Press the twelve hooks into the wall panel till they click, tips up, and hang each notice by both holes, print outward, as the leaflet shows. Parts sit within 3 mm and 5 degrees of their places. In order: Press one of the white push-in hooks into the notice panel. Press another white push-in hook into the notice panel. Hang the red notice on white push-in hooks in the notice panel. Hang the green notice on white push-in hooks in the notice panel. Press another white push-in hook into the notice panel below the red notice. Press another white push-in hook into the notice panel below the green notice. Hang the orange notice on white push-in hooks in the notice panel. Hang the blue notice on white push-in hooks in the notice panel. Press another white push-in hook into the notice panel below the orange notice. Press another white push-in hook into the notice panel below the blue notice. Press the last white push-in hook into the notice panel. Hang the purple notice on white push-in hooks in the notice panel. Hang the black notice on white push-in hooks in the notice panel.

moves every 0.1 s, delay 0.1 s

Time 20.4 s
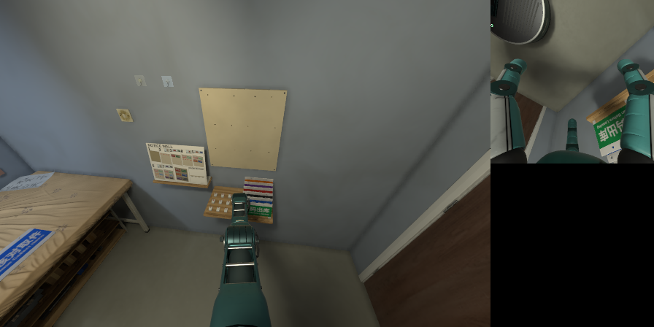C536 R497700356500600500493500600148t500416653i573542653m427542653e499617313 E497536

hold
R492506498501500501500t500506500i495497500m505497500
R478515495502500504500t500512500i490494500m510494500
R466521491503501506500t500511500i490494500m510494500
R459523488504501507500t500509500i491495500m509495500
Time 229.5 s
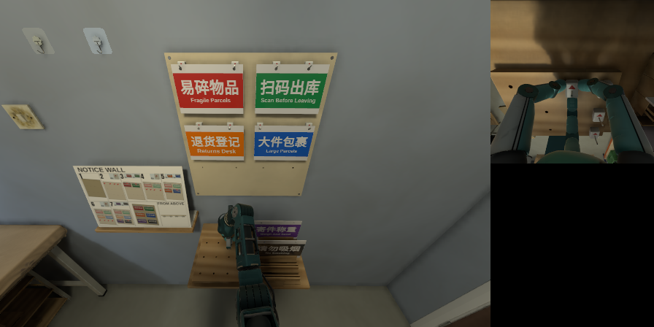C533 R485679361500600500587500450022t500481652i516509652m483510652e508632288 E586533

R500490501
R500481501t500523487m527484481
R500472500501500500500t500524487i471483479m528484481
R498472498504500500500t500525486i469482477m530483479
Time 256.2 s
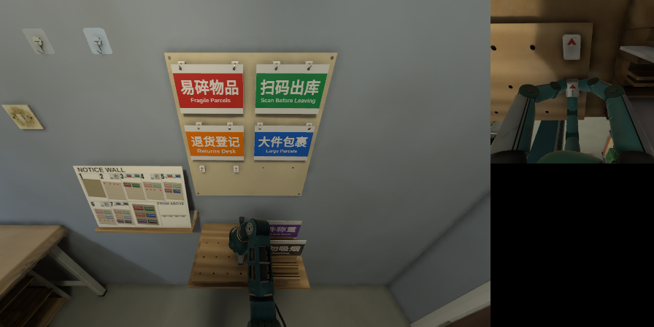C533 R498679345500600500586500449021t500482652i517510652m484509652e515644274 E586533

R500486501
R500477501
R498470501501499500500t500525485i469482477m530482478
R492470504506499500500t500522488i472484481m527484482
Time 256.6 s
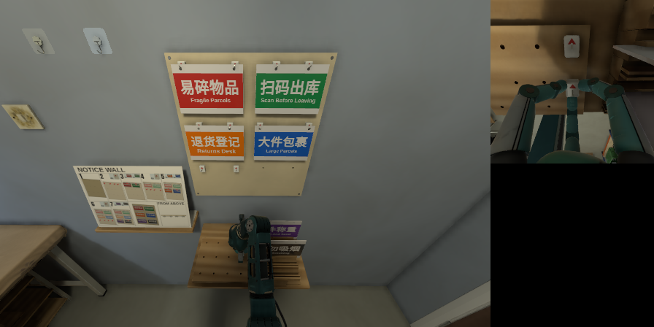C533 R498673345500600500586500449021t500482652i517510652m484509652e515642276 E586533

R486473508511498500500
R487475510513498500500
R491477509514498501500
R495479509515498501500
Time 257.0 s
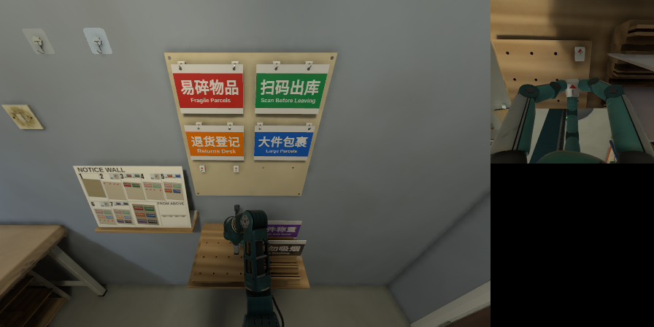C533 R494661349500599514588507452021t500482652i517510652m484509652e513642277 E586533

R498480508515498501500
R501481508514499501500
R504481508514499501500
R507481508515499500500
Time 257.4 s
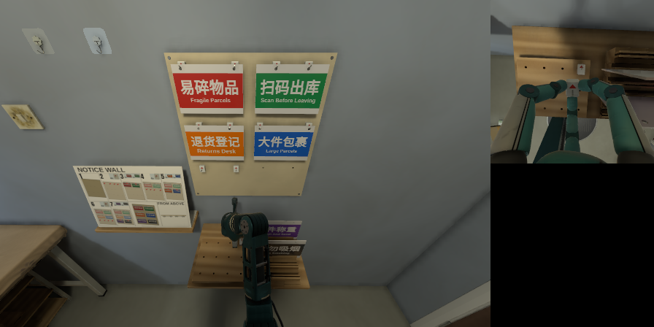C533 R492651353498593536588519457021t500482652i517510652m484509652e513643274 E586533

R509482507515499500500
R511482507515500501500
R512482506515500501500
R513482506515500501500
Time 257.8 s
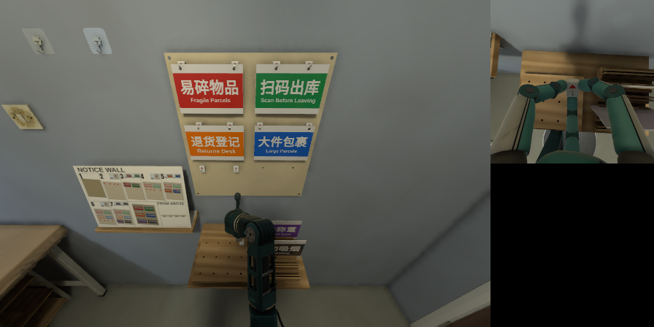C533 R495644356497584553589527463021t500482652i517510652m484509652e515646270 E586533

R513481506515500501500
R514481506514500500500
R514480505514500500500
R513480505515500501500
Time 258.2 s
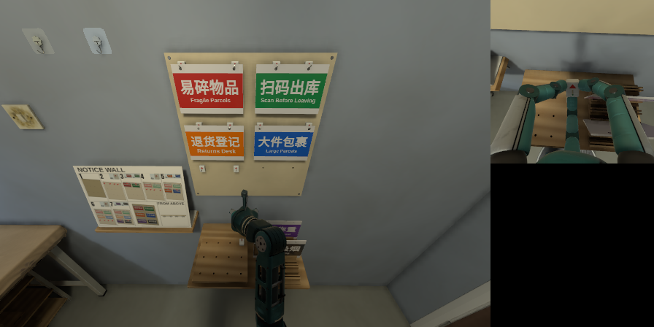C533 R502634360495568573588537471021t500482652i517510652m484509652e518648266 E586533

R513479505515500501500
R513478504515500500500
R512478504515501500500
R512478504514501500500
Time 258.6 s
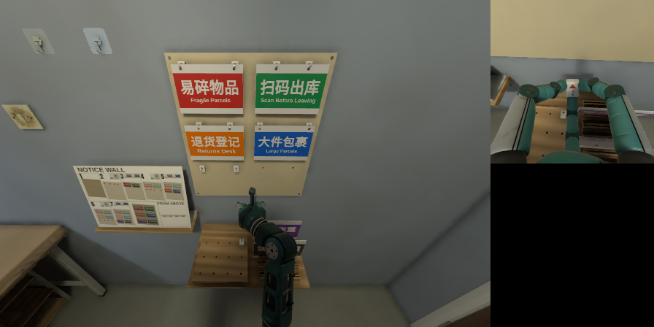C533 R507624363495550586588543480021t500482652i517510652m484509652e520649263 E586533

R512478503514501500500
R511477503515501501500
R511477503515501501500
R511476504514502500500
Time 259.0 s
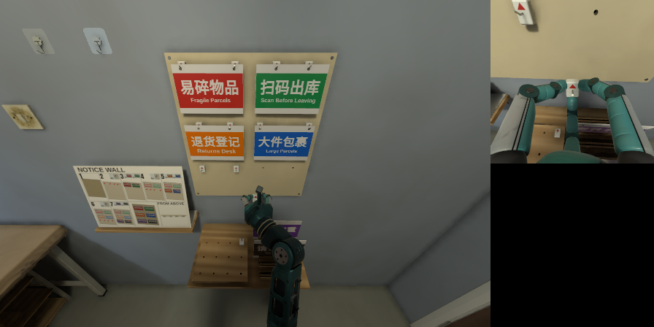C533 R513614364496530595587548489021t500482652i517510652m484509652e522650261 E586533

R511476505514502500500
R510475505514501500500
R510476506513502500500
R509479509511502501500
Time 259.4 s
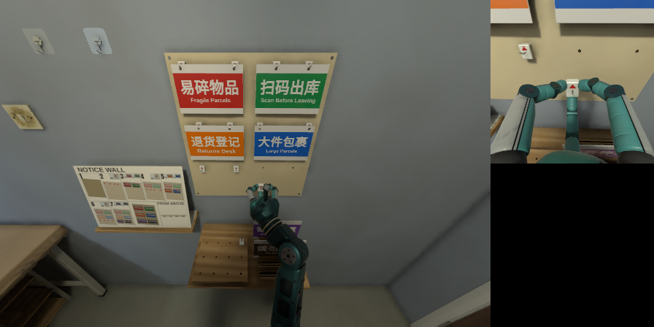C533 R517604366497512599587549496021t500482652i517510652m484509652e523650261 E586533

R506484511509501501500
R503491512506501500500
R501497511
R500499506
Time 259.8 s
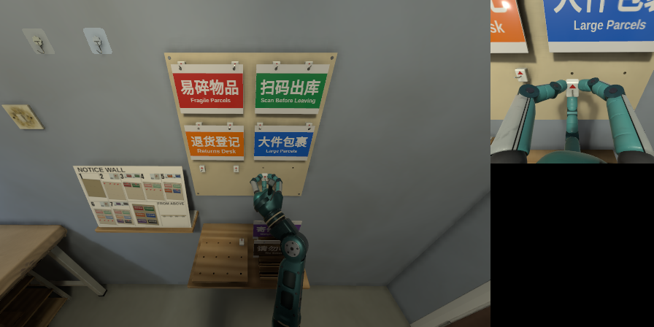C533 R520595371500496600586550502021t500482652i517510652m484509652e524648264 E586533

R500500502
hold
Ri472483480m527485483
R500500501
R499499507499500499500
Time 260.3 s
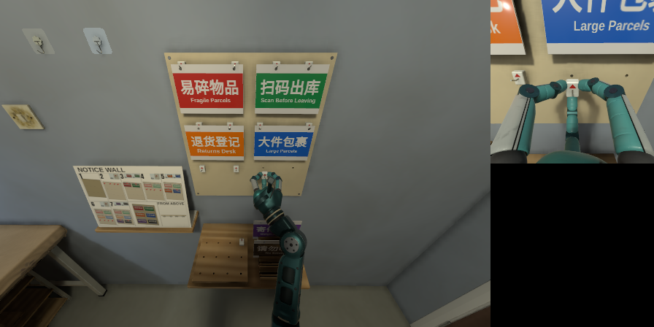C533 R520595373500496600586550502021t500482652i517510652m484509652e524648266 E586533

R499498512
R499498513
R499499512
R500500509
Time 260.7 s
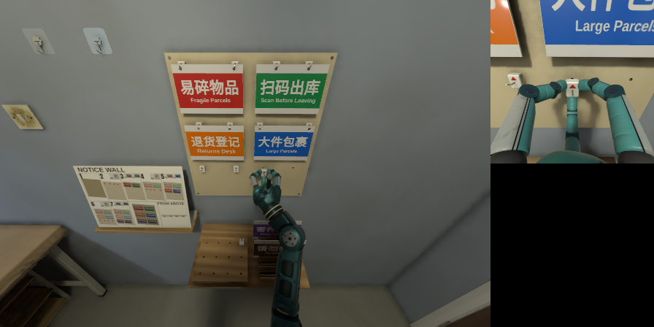C533 R520594377500497600587550502021t500482652i517510652m484509652e525646269 E586533

R500500506
R500500505
R500500506
hold
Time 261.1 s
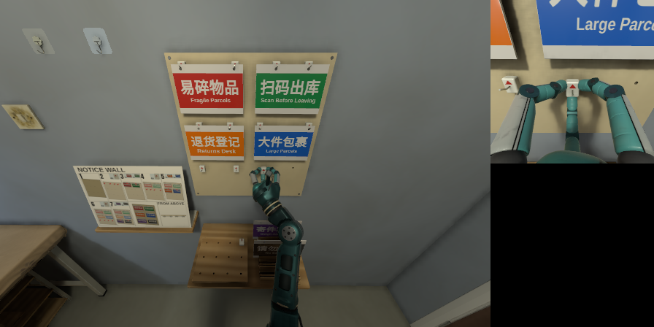C533 R520594380500497600587550502021t500482652i517510652m484509652e525645271 E586533

hold
hold
R500500503
R500499506
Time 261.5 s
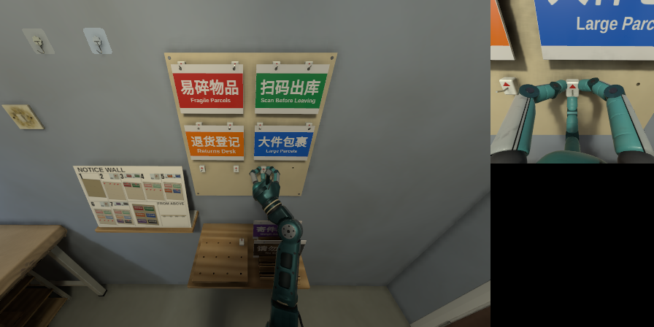C533 R520594382500497600587550502021t500482652i517510652m484509652e525644272 E586533

R500499509
R500500510
R500500513t500525485i469481476m530484479
R500500516t500528483i466480473m533482475
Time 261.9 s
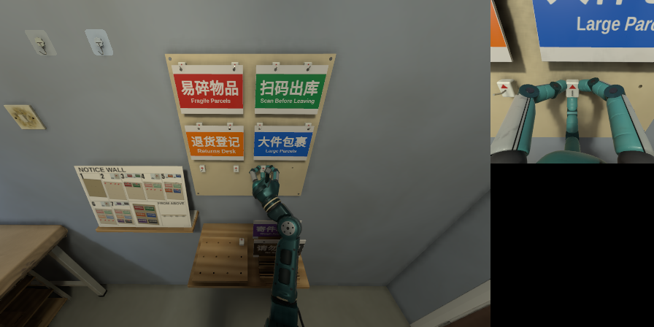C533 R520594385500497600587550502020t500482652i516510652m484509652e525643275 E586533

R500500515t500530481i464479471m536479470
R500500513
R500500508
R500500502
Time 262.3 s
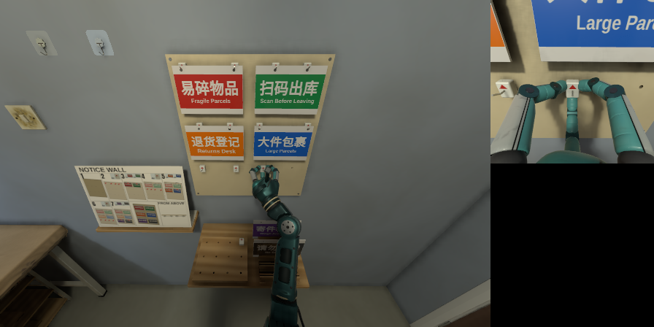C533 R520594385500497600587550502019t500483651i516509651m485509651e525643276 E586533

R500500497
R500499494
Rt500528483i466480473m533481474
R500499494t500529482i465480472m534480473
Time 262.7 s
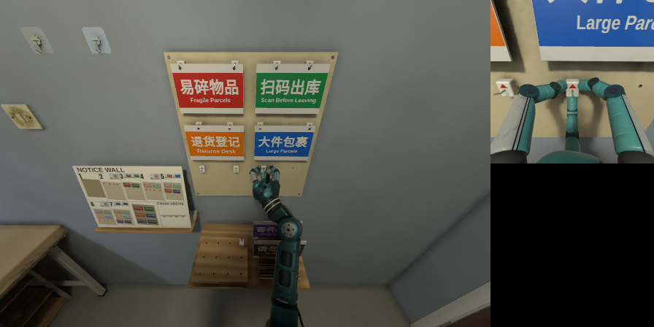C533 R520594382500497600587550502020t500482651i516510652m485509651e525644272 E586533

Rt500530481i464479470m536479471
Rm536479470
R500499494500501500500t500524487i471483480m529483480
Rt500508497i489494495m511494495
Rt500499500i501500500m499500500
hold
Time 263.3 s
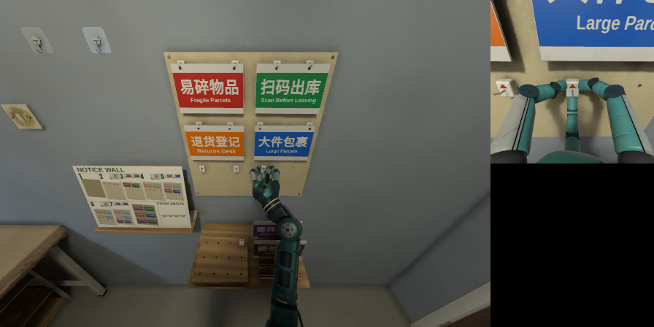C533 R520594382501497600587549501021t500482652i517510652m484509652e525644272 E586533

Rt500499499i501500499m499501499
Rt500499499i501501499m499501499
Rt500495500i504503500m495503500
R500500500t500494500m495503500
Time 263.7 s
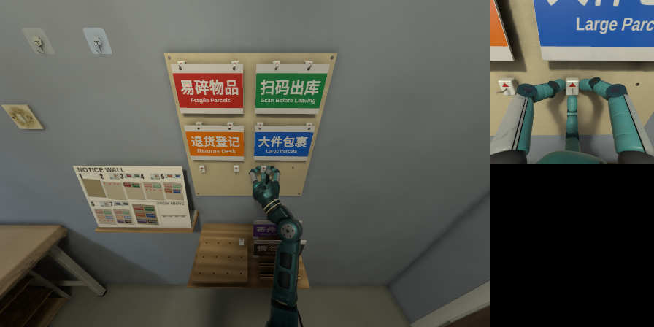C533 R520594382501497600587550501025t500479652i519511652m482510652e525644272 E586533

R499500501500499500500
Rt500498500i502501500
R500500498
R500500488
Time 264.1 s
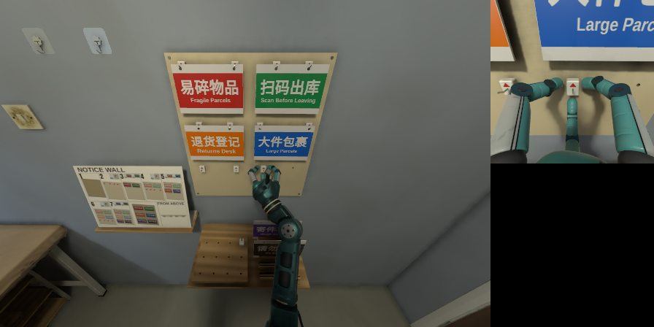C533 R520594382500497600587550501036t500474652i523513652m478513652e525644272 E586533

R500501478
R501508475497499500500
R500516477493498500500
R497522489489497500500
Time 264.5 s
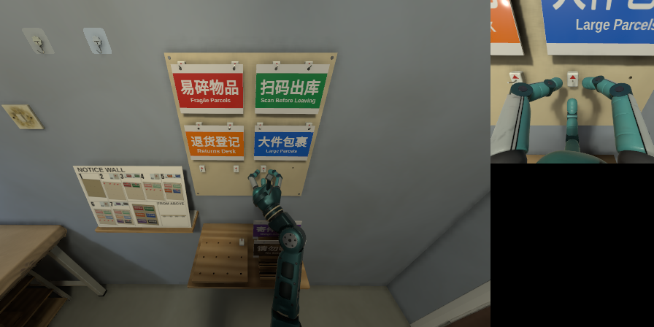C533 R520596374499499600587549501037t500473652i523514652m477513652e524647267 E586533

R493527502487496500500
R488529509486495500500
R484529510485495500500
R483528509485495499500
